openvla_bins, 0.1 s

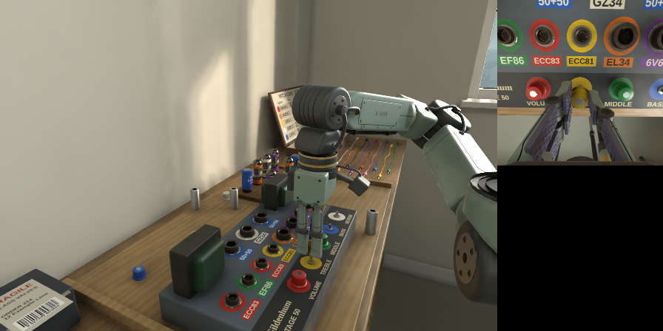R 116 140 570, 1 95 32, 47 -29 83, 21. Base. Camera 432, -1 -95 -32

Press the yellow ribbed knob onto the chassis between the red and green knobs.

128 128 128 128 128 128 1 128 128 128
